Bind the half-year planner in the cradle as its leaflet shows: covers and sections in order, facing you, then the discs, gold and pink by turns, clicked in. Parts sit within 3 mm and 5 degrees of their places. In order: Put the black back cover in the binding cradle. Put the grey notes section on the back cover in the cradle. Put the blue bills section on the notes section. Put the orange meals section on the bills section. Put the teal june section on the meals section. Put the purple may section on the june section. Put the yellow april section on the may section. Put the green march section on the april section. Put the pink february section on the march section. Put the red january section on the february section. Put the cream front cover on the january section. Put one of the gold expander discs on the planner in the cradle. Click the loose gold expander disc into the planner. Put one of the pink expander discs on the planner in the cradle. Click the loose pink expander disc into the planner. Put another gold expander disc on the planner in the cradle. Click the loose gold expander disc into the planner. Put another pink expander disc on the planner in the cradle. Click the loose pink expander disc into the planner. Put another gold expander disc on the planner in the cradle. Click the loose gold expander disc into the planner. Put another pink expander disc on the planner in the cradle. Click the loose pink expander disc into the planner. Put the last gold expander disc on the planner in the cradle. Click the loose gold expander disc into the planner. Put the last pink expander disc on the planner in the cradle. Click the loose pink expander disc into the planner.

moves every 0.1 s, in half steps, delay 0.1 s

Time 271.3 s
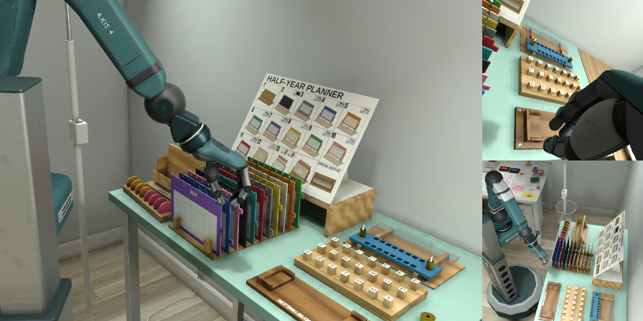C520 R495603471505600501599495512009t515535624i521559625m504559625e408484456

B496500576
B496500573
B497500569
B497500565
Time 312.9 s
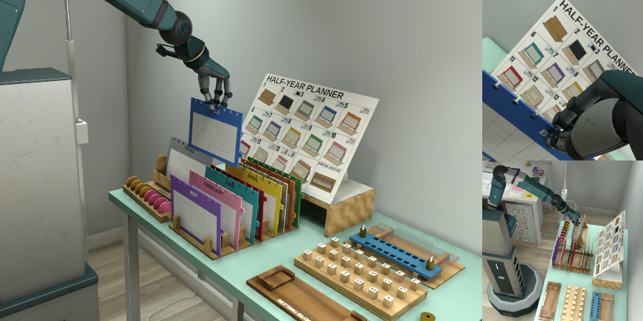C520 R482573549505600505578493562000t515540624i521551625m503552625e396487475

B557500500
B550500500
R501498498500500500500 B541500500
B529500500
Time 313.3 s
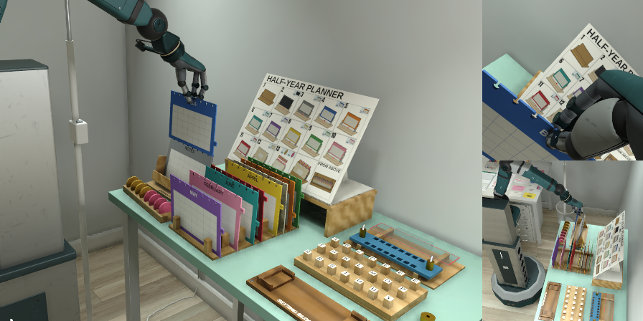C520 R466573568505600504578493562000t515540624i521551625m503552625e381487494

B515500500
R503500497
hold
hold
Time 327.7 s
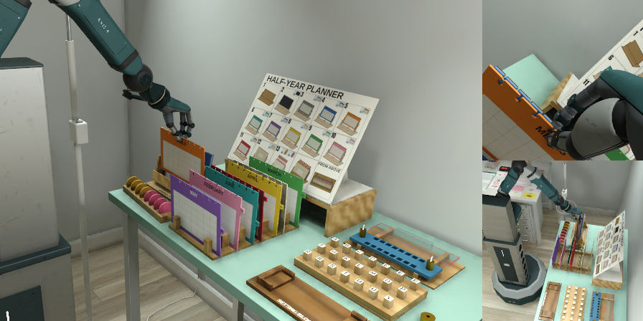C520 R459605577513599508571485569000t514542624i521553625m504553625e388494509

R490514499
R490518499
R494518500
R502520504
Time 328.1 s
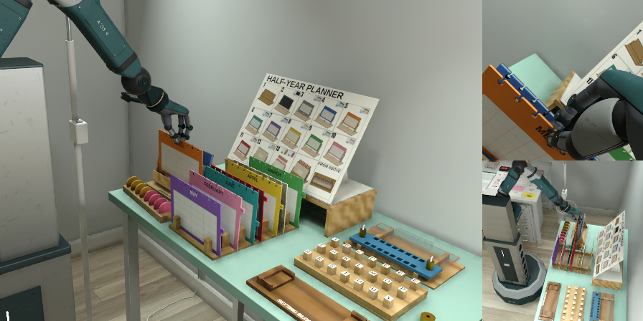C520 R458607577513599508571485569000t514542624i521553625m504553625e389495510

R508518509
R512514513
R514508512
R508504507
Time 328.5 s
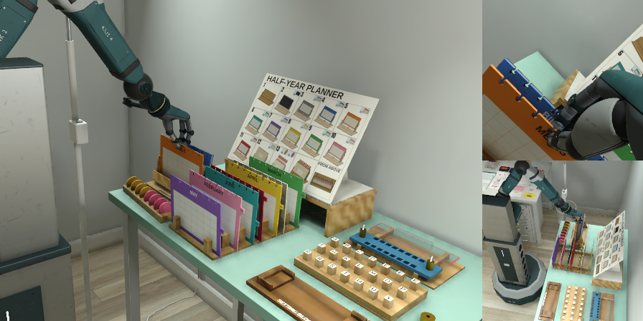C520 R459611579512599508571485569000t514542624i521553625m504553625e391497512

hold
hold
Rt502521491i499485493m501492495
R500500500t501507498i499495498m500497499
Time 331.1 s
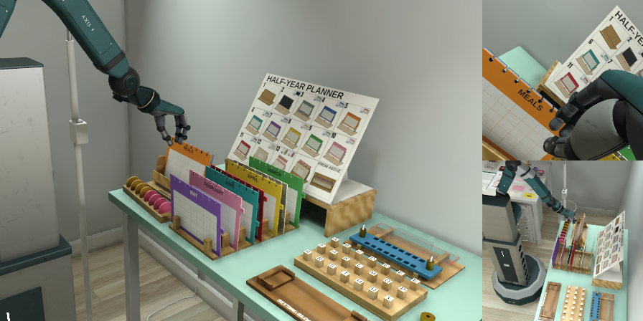C520 R457603563515598511577481562009t515535624i521559625m504559626e385490500

B450500500
B442500500
B439500500
B439500500
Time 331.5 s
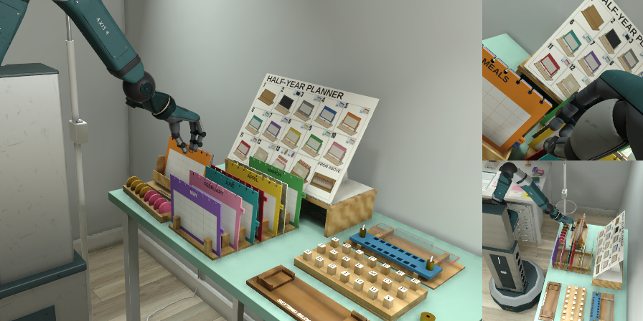C520 R468603550515598512577481562009t515535624i521559625m504559626e398490484

B442500500
B448500500
B459500500
B472500500
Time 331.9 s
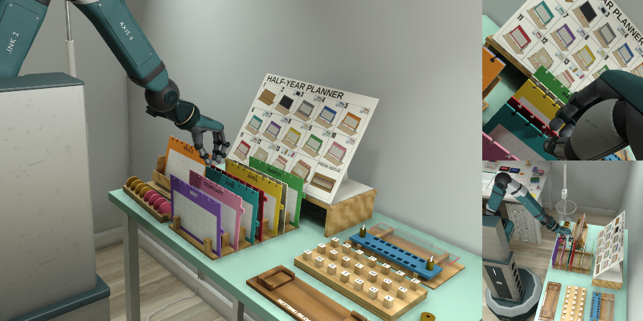C520 R486603528515598512577481561009t515535624i521559625m504559626e414490465

B486500500
hold
hold
hold
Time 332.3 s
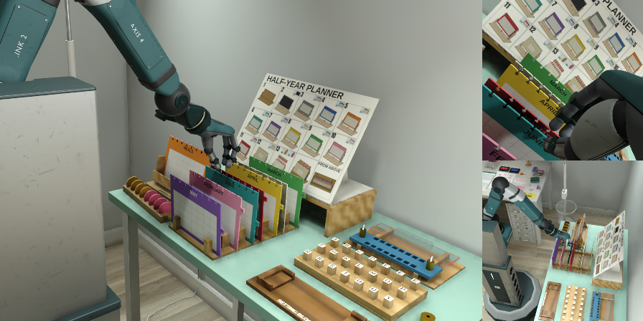C520 R491603522515598512577481561009t515535624i521559625m504559626e419490459

hold
hold
hold
R512514513
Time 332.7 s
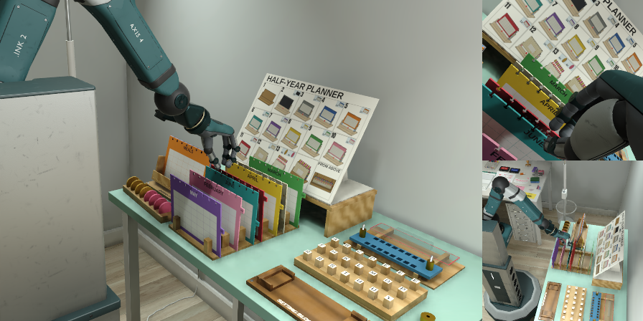C520 R491603522515598512577481561009t515535624i521559625m504559626e418490460

R527530524
R529540525
R518544519
R505538507
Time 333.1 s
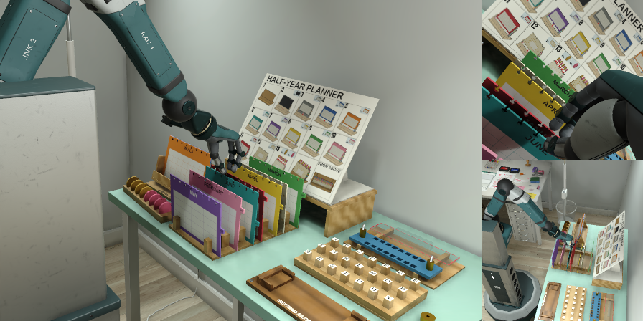C520 R495608526514598512577481562009t515535624i521559625m504559626e424494464

R498528499
R495520496
R497514497
R498508499
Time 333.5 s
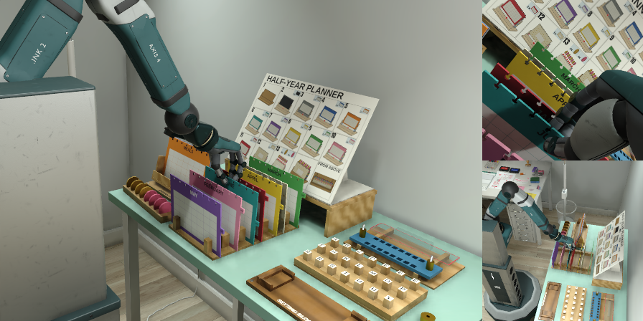C520 R495615527515598512576481562009t515535624i521559625m504559626e428497468

R498506499
R500504500
hold
Rt500504500i500495500m500495500
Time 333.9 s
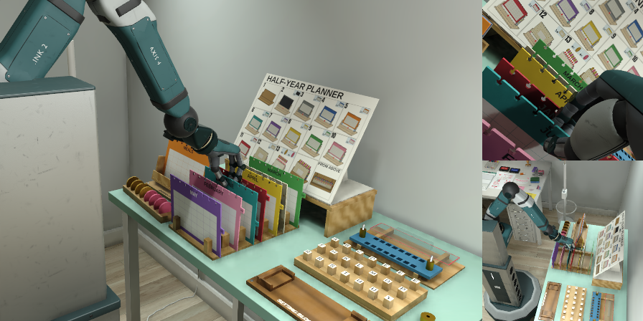C520 R495616526515598512576481562008t515535624i521559625m504558625e429497468

hold
Rt500504500i500495500m500494500
Rt500504500i500495500m500495500
Rt500506498i500496498m500497498
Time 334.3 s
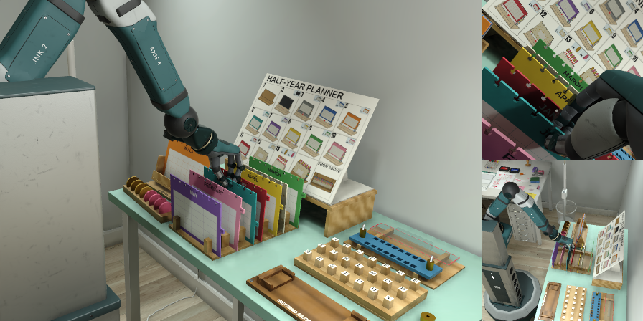C520 R495616526515598512576481562001t515538624i521554626m504554626e429497468

Rt502520492i499487494m501494496
Rt504532483i498480489m501490493
Rt505535480i498478488m501488493
R500496500i498477488m501487493
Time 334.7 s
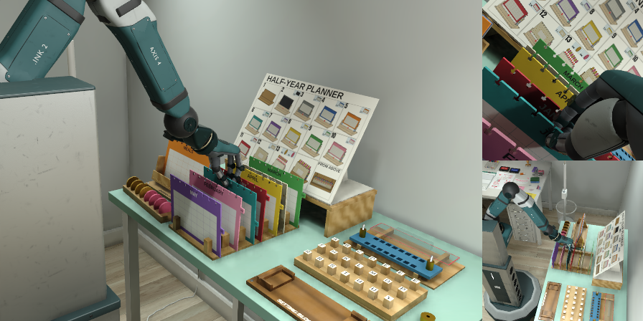C520 R495616526515598512576481562000t515541624i521552625m504553625e429497468

R500486500t505533481
R502472501499500502500
R503448503492500509500i498476487
R503426503484500518500
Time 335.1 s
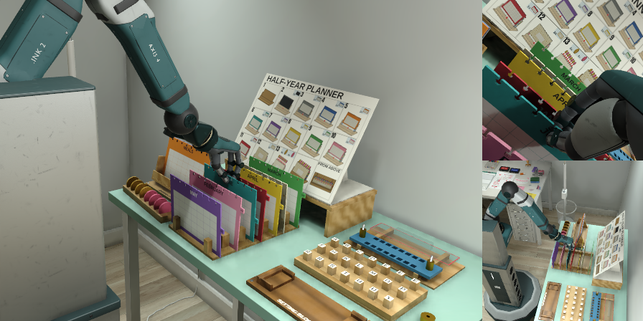C520 R495614527514598512577482562000t516542623i521553625m505553625e427496467

R502404501487500515500
R500392500
R500388500
R500392500
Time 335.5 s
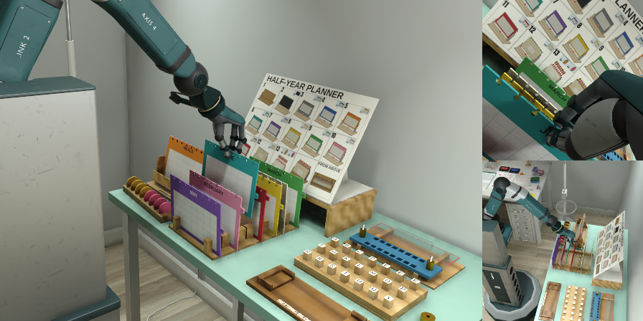C520 R495595527505600504578493563000t516542623i521553625m506553625e418490460

R500408500500500500500
R500430500
R500462500
R502486501
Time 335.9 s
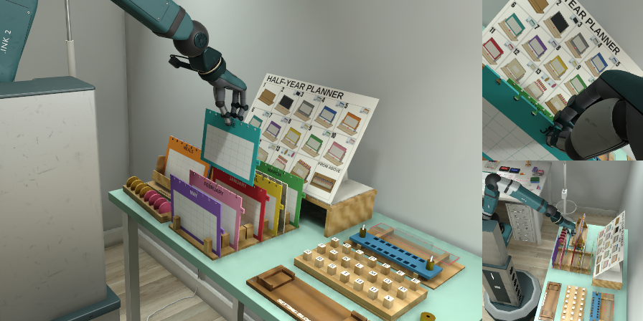C520 R495575527506600504577493563000t516542623i521553625m506553625e410486453

hold
hold
hold
B507500500
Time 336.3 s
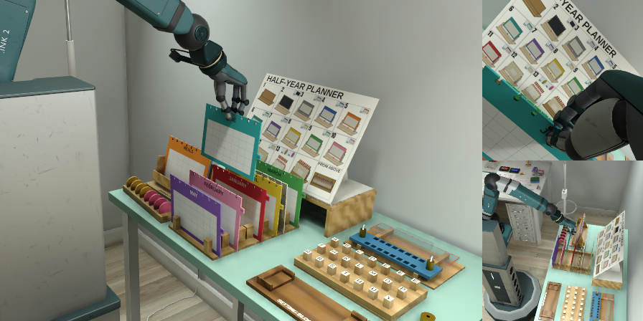C520 R495573527505600504578493563000t516542623i521553625m506553625e410486453

B519500500
B533500500
B545500501
B554500501
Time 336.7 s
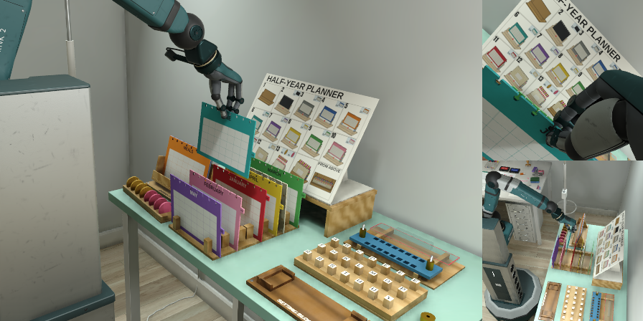C520 R491573532505600504578493563000t516542623i521553625m506553625e405486459

B559500501
B562500500
B562500500
B558500501
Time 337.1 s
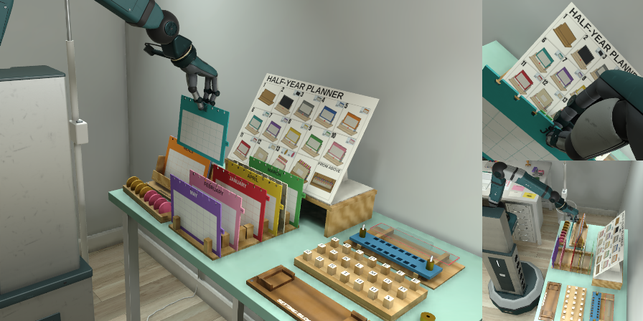C520 R477573549505600504577493563000t516542623i521553625m506553625e389486478

B551500501
B541500500
B529500500
B515500500
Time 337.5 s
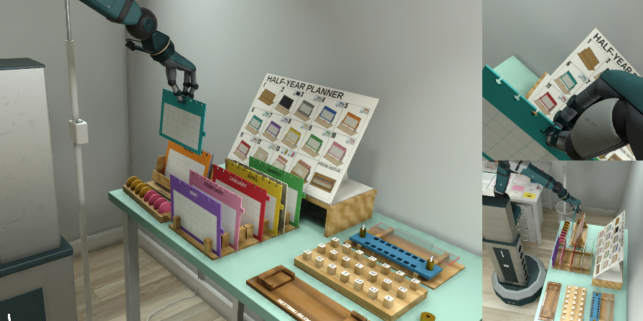C520 R460573569506600504577493563000t516542623i521553625m506553625e375486495

hold
hold
hold
hold
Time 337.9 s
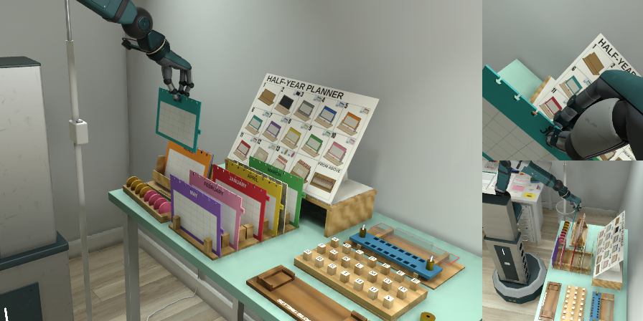C520 R458573571505600504577493563000t516542623i521553625m506553625e373486498

R501524508503500497500
R504550514507498492500
R507576522509498489500
R506590527511498488500
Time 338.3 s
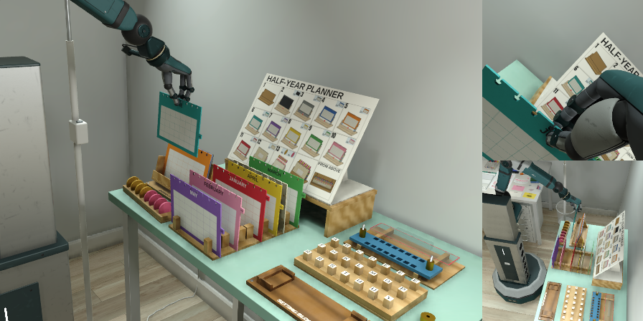C520 R458578573508599506577490563000t516542623i521553625m506553625e375487499

R498598520511498491500
R492596509
R490576502503498497500t505532482m499486492
R493550499
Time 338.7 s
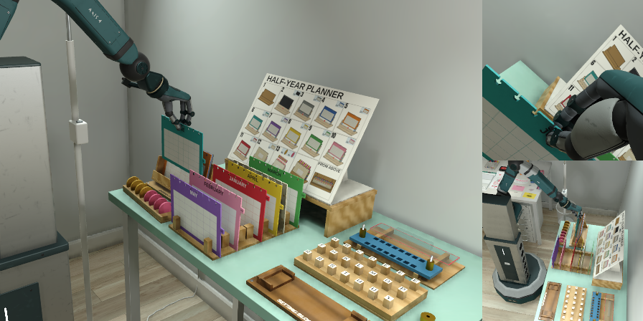C520 R459598577514598513575481563000t516542623i521553625m506553625e384492508

R496524499
Rt505533482m496485491
R500500500
hold
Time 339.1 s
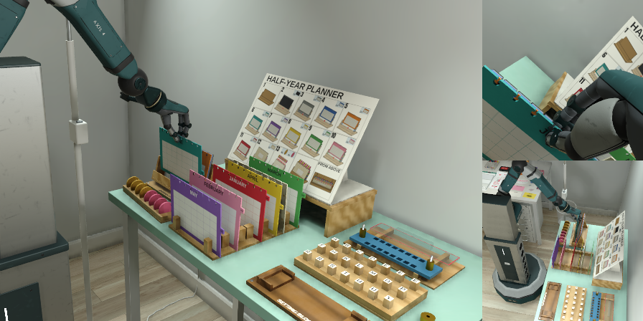C520 R458605577515598513575480564000t516541623i521552625m508553625e387494510

R500502500i498477487m499487493
R497512503
R495522506
R495524503501498498500
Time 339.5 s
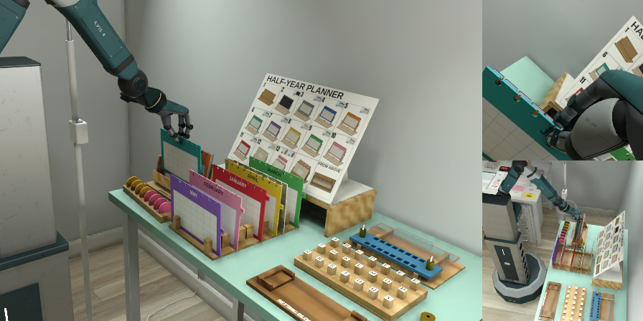C520 R458606577515598513574480564000t515541623i521552625m504552625e387494511

R496522502
R500518503500500500500
R505516507
R506512508
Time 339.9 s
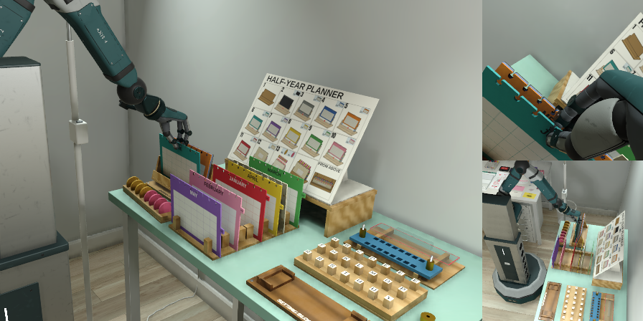C520 R457611578515598514574480564000t515541623i521552625m504552625e389497513

R506508508
R506504505
hold
hold
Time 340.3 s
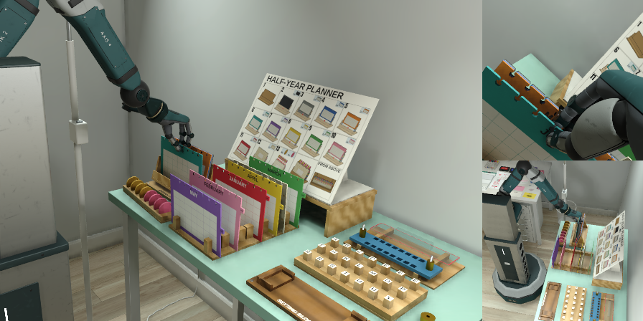C520 R459613580515598514574480564000t515541623i521552625m504552625e391498515

hold
Rt503518493i499488495m501494497
R500500500t499500500i500499500m500499500
Rt500498500i500502500m500502500
R500500500t500496500i500504500m499504500
R500498500t500494499i500506499m500507499
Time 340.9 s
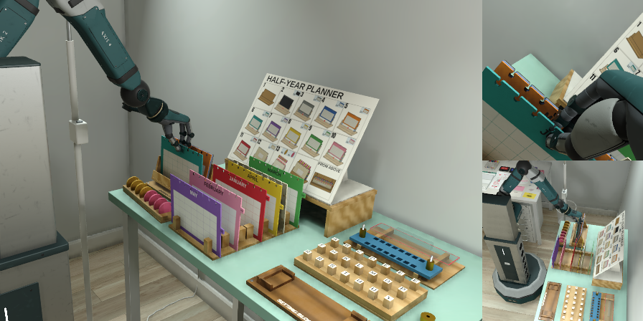C520 R459613580515598514574480564000t515539624i521554626m504554626e391498515

R502496501t500493500i500507500m500507500
R503488503t500496500i500504500m500504500
R505478504t500499501
R505468504
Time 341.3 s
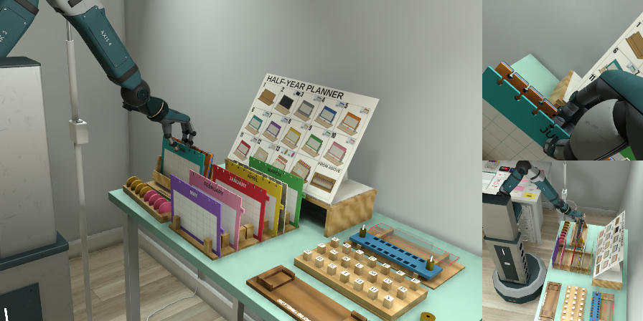C520 R459612580515598514574480564013t515533624i521561625m504561625e391498515

R500462500
R480460477497500503500t501506498i500496499m500497499
R454468449495502506500t500502500i500498500m500498500
R437482429495502506500t501507498i500497499m501498499
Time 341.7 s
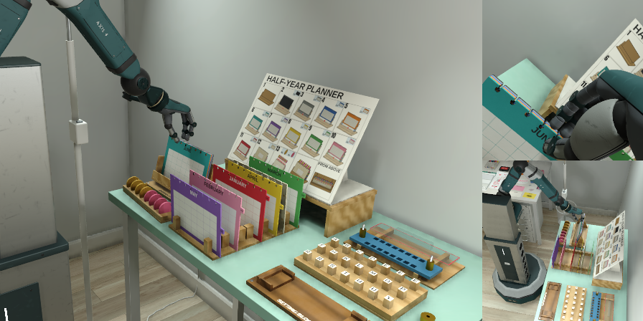C520 R458604579514598513574481564011t515534624i521560625m504560625e386494510

R433496422493502508500t501513496i500493498m501496499
R432504419492504509500t500497501i500502501m500501501
R434506421492504509500t500501500i500499500m500499500
R442504430493502508500t499492503i500503502m500501501
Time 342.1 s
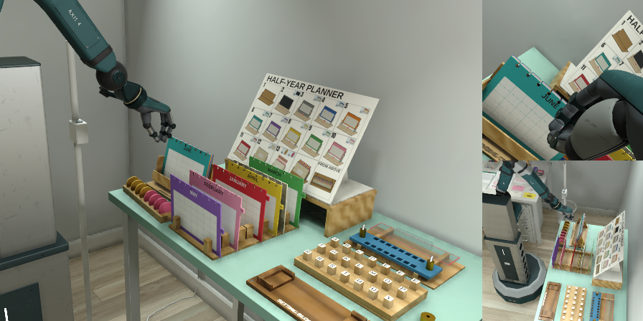C520 R444602563509599509576487563000t516543622i521555624m504557624e375487500

R454504446495502506500
R475504470496502505500
R494502489
hold
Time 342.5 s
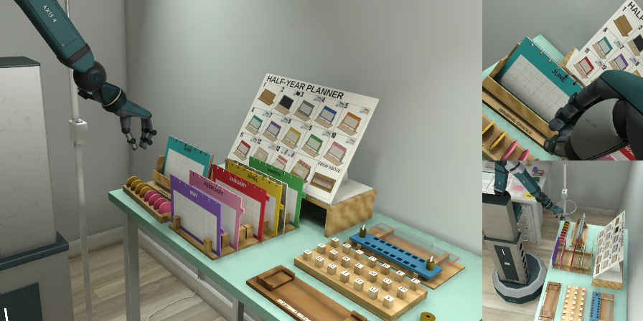C520 R434603551506600505578492562008t515536625i521558626m504558625e367484493

hold
hold
R500500500 B493500500
B481500500
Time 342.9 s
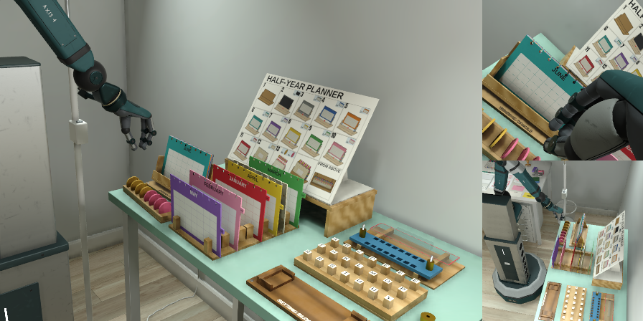C520 R434603551505600505578493562008t515535625i521558626m504558625e367484493

B467500500
B455500500
B446500500
B440500500
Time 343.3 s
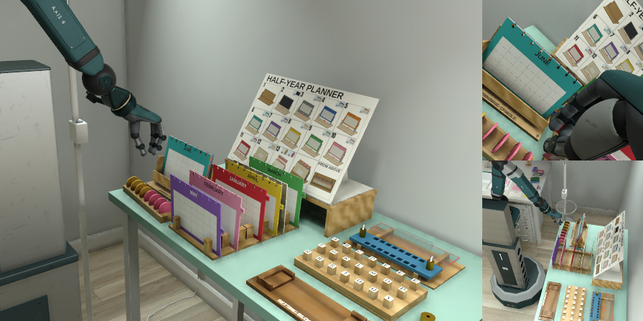C520 R444603539505600505578493562008t515535625i521558626m504558625e375484483

B438500500
B439500499
B443500499
B450500500
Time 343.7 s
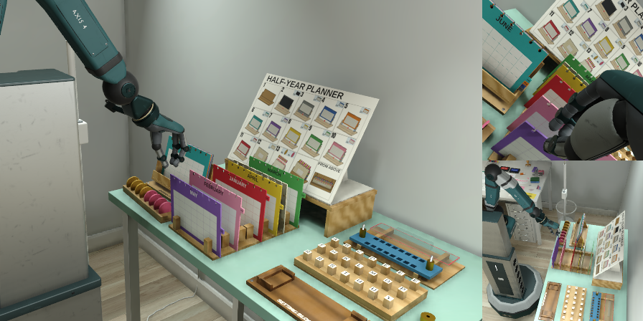C520 R461603519505600505578493562008t515535625i521558626m504558625e392484463

B461500500
B474500500
B487500500
hold
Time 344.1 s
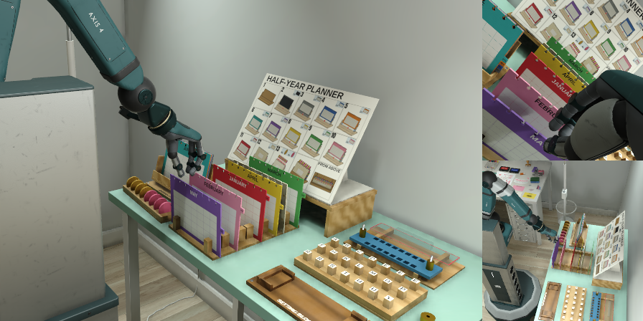C520 R470603507505600505578493562008t515535625i521558626m504558625e403484450

hold
hold
hold
hold
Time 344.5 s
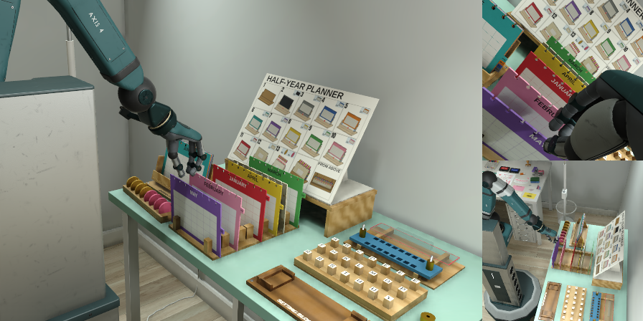C520 R470603507505600505578493562008t515535625i521558626m504558625e404484449

hold
R510516506
R521532513
R524544515
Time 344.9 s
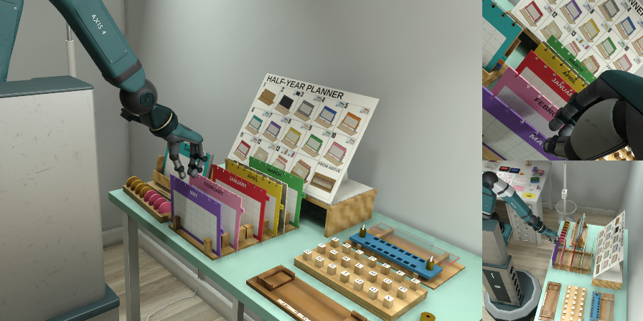C520 R472605508505600505578493562008t515535625i521558626m504558625e405485450

R518544510
R507536504500500500500
R502528501
R500520500
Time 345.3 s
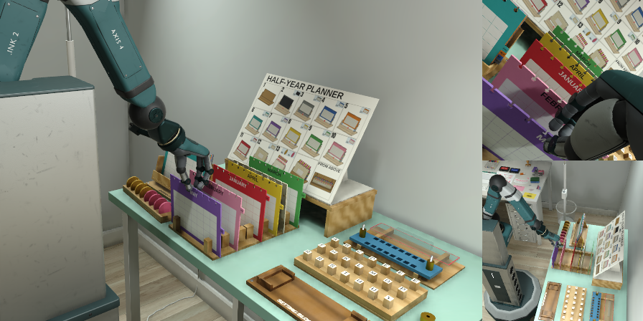C520 R475614510505600504578493562008t515535625i521558626m504558625e415488458

R500514500
R498508499
R498506499
hold
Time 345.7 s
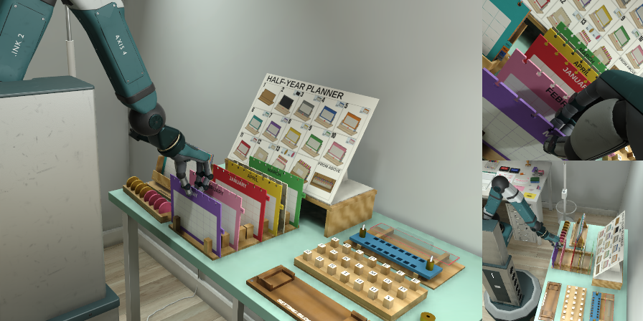C520 R475617510505600504578493562008t515535625i521558626m504558625e417490460

hold
Rt500507500i500493500m500495500
hold
Rt500507500i500493499m500495500
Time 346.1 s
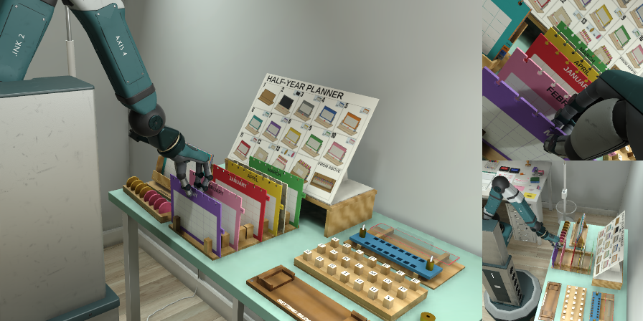C520 R475617510505600504578493562003t515538625i521556627m504556626e417490460

Rt501508497i500492497m500498498
Rt503522490i499484493m500494496
Rt505534482i498476488m500490494
R500498500t505537479i496474486m500488494
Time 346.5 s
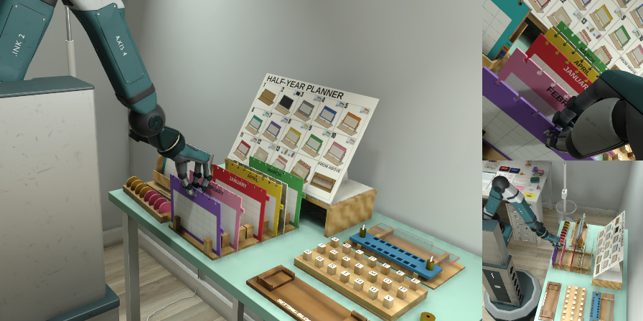C520 R475617510505600504578493562000t515541624i523552626m504554625e417490460

R500486500
R500472500i497473486
R500448500m503489494
R500426500
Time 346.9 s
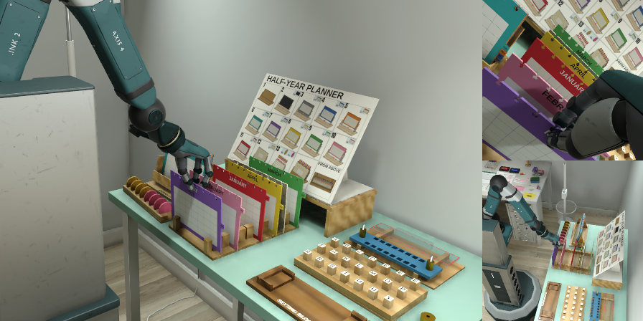C520 R475613510505600504578493562000t514541624i521552626m502553624e415489458

R500406500
R500394500
R500396500
R502404501
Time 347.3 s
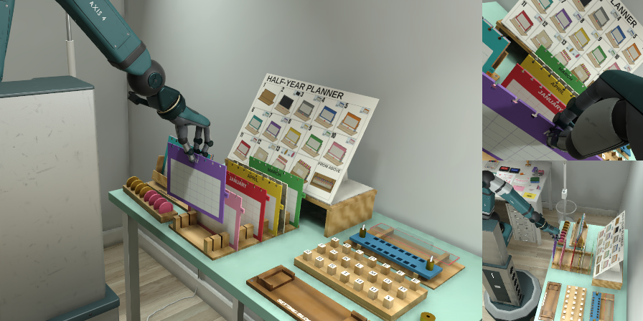C520 R475592510506600505578493562000t514542624i521552626m506554625e402484447

R509412508
R521422518
R542452537
R561482551
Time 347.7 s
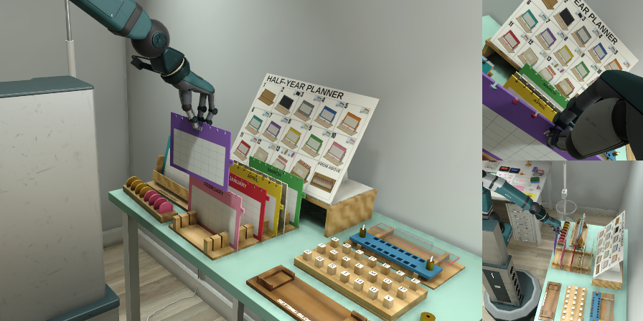C520 R478574513506600505578493562000t514542624i521552626m506554625e393483441

R572498561
R569500558
R558500549
R544500538
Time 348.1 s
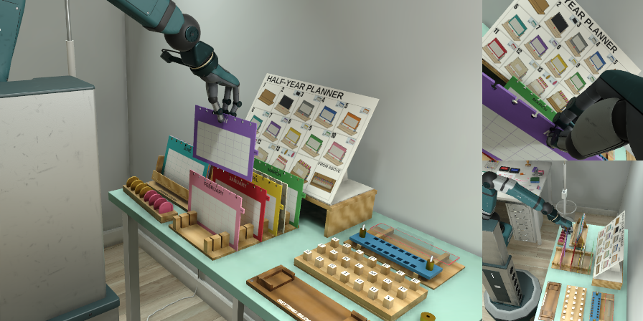C520 R492574525505600504578494562000t514542624i521552626m506554625e406485451

R524502521
R508500507
hold
hold
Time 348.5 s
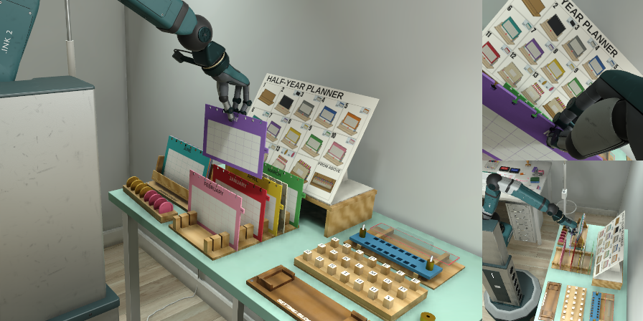C520 R497574528505600504578493562000t514542624i521552626m506554625e411487455

hold
Rt507536479i497474486 B506500500
B518500500
R497500503 B531500500
